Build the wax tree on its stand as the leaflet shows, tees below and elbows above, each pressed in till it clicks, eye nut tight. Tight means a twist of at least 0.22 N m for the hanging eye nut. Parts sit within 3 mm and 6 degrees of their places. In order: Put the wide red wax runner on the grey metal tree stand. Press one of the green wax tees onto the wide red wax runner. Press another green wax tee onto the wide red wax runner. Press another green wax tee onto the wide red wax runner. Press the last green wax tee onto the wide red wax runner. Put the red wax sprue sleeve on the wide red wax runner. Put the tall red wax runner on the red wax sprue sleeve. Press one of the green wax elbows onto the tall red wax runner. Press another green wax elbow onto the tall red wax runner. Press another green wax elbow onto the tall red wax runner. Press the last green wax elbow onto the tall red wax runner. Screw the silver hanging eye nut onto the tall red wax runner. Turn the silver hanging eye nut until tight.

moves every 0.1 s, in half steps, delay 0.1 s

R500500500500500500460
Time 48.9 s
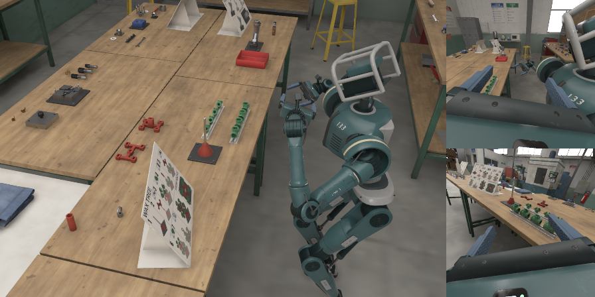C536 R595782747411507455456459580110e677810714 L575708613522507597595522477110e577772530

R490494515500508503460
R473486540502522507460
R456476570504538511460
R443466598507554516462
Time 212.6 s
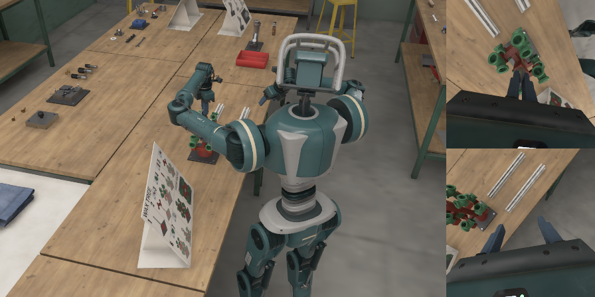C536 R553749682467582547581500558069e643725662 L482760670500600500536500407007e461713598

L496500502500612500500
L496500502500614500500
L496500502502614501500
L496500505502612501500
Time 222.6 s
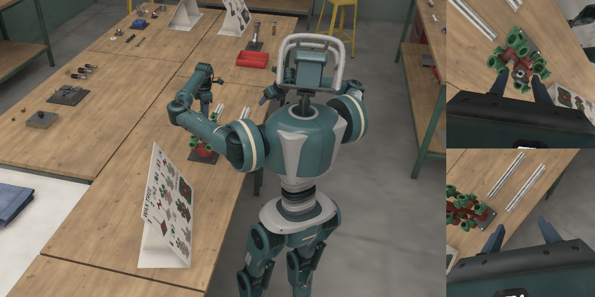C536 R552749682467582547581500558069e643725662 L482760670500600500540500409047e461713598

L501500498500386500500
L500500500500386500500
L500500500500384500500
L500500500500384500500
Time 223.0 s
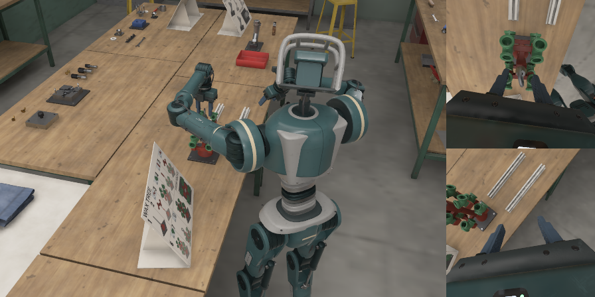C536 R552749682467582547581500558069e643725662 L482760670500600500596500472047e461714598

L500500500500386500500
L500500500500386500500
L500500500500386500500
L500500500500386500500
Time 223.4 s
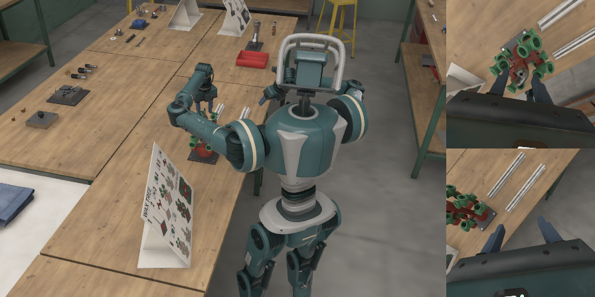C536 R552749682467582547581500558069e643725662 L482760669500600500589500546047e461715598

L500500500500384500500
L500500500500384500500
L500500500500386500500
L500500500500386500500e500498500
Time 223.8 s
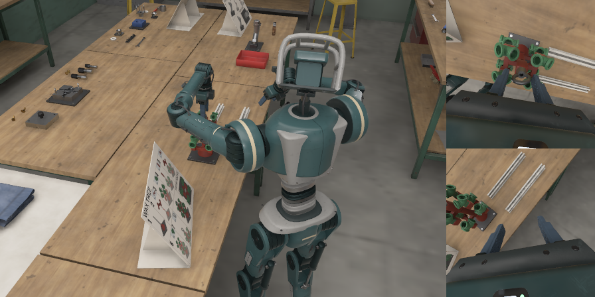C536 R552749682467582547581500558069e643725662 L482760670500600500511500599047e461716598

L500500500498386499500
L500500500498386499500
L500502500500394500500
L500500500500434500500
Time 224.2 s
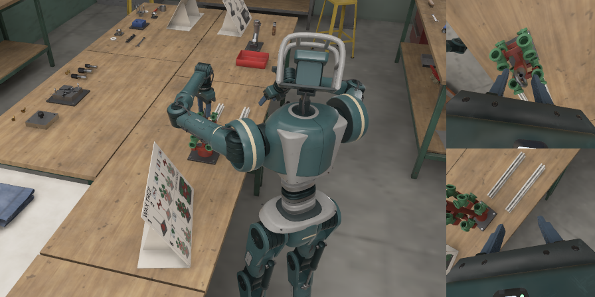C536 R552749682467582547581500558069e643724662 L482760670500600500432500574047e461716598

L500500500500476500500
hold
L500500500
L500500500500502500460
L500500500500500500460
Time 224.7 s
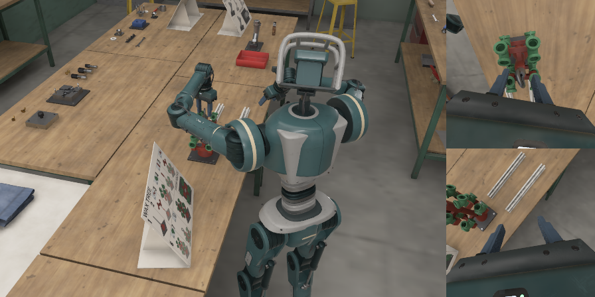C536 R552749682467582547581500558069e643724662 L482761670500600500419500559047e461716598

L500500500500500500460
L500500500500500500462
hold
hold
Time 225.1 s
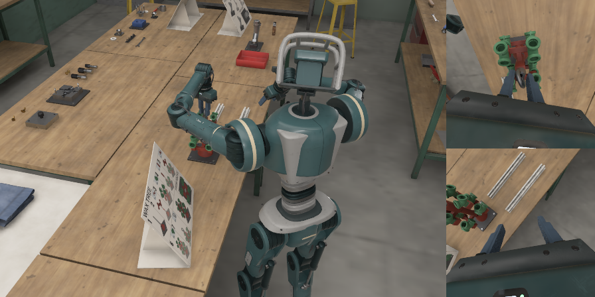C536 R552749682467582547581500558069e643724662 L482761669500600500419500559024e461716598

hold
hold
L500500500500508500500
L500500500500550500500
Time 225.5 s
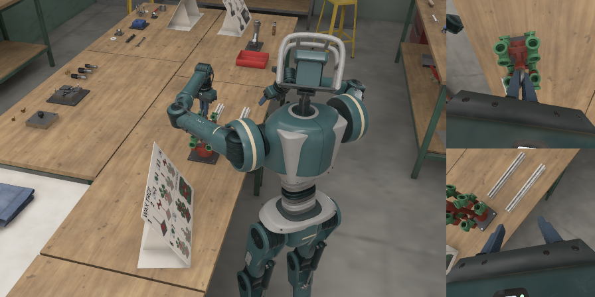C536 R552749682467582547581500558069e643724662 L482761670500600500419500559007e461716598

L500500500500592500500
L500500500500612500500
L501500498500616500500
L501500498500616500500
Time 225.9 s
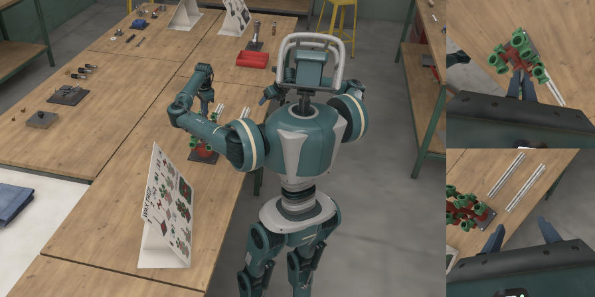C536 R552749682467582547581500558069e643724662 L481761670500600500465500594007e461715598

L503500497500616500500
L503500497500616500500
L503500497500616500500
L501500496500616500500
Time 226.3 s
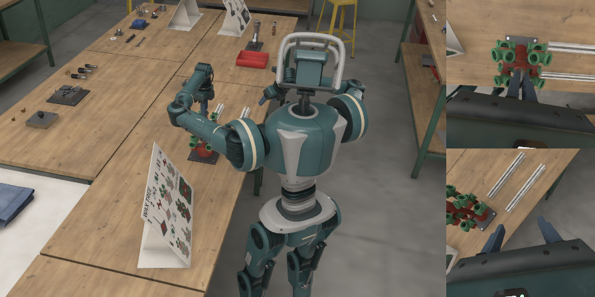C536 R552749682467582547581500558069e643724662 L481761670500600500540500592007e461715598

L502500494500616500500
L502500494500616500500
L501500493500618500500
L499500494500616500500
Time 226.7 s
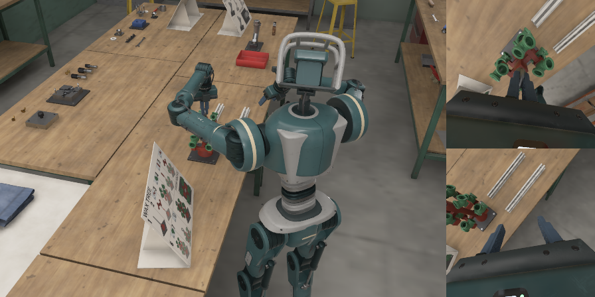C536 R553749682467582547581500558069e643724662 L482761670500600499596500528007e461714598

L498500493501616498500
L498500493501616498500
L497500495500614500500
L497500495500616500500
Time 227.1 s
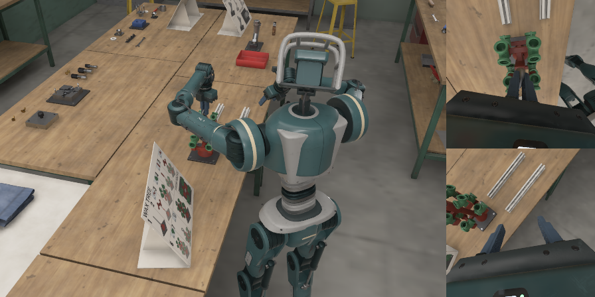C536 R553749682467582547581500558069e643724662 L482761670500600500576500435007e461713598

L497500495500616500500
L495500496500616500500
L495500496500616500500
L494500498500614500500
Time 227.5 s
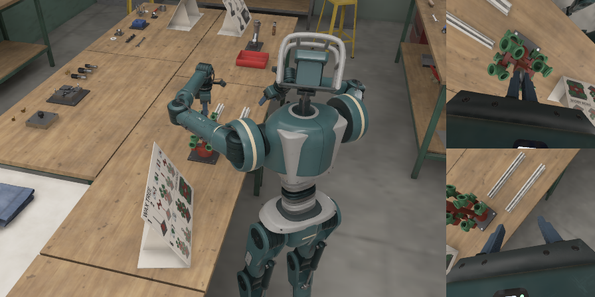C536 R553749682467582547581500558069e643724662 L482761670500600499509499400007e461713598

L494500498501614498500
L496500499501616498500
L496500499500616500500
L496500499502616501500
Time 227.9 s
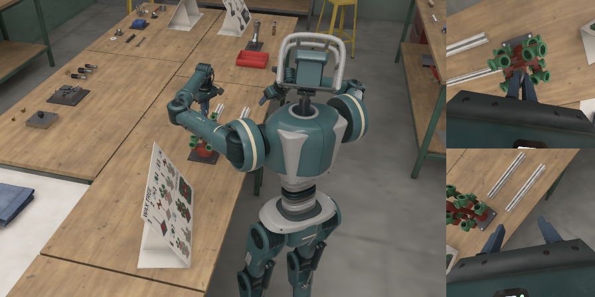C536 R553749682467582547581500558069e643724662 L482761670500600500429500430007e461713598

L497500500502608501500
L497500500500568500500
hold
hold
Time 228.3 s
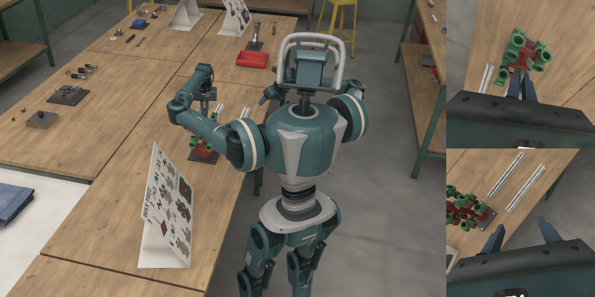C536 R552749682467582547581500558069e643724662 L482761669500600499400500505007e461712598

hold
L499500502500496500540
L500500500500494500500
L501500498500492500500
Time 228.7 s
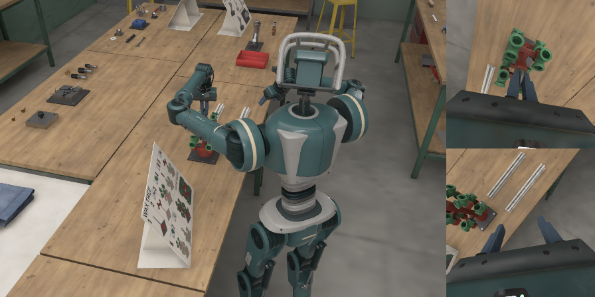C536 R553749682467582547581500558069e643724662 L482761669500600499400500506012e461712598

L501500498500482500500
L500500500500444500500
L500500500500406500500
L500500500500388500500
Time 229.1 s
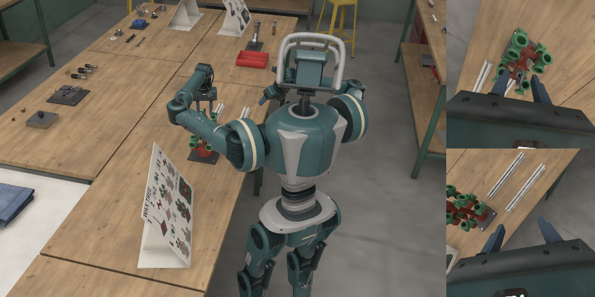C536 R552749682467582547581500558069e643724662 L482761669500600500401500484047e461712598

L500500500500384500500
L500500500500384500500
L500500500500384500500
L500500500500386500500
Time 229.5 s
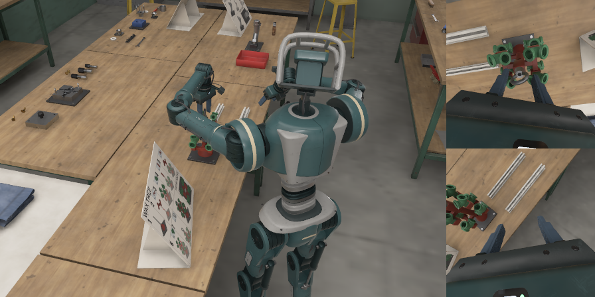C536 R552749682467582547581500558069e643724662 L482761669500600500448499415047e461713598

L500500500500384500500
L502500501500384500500
L502500501500384500500
L500500500500384500500
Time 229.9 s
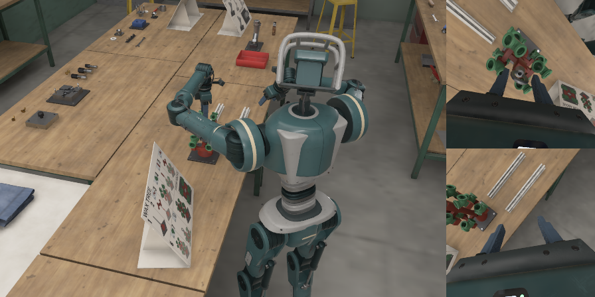C536 R552749682467582547581500558069e643724662 L482761669499600499522500402047e461713598

L500500500500392500500
L500500500500434500500
L500500500500478500500
hold
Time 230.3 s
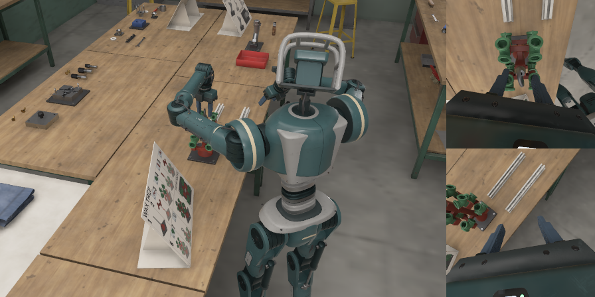C536 R552749682467582547581500558069e643724662 L482761669500600499587500450047e461714598

hold
L500500500500500500460
L500500500500500500460
L500500500500500500460
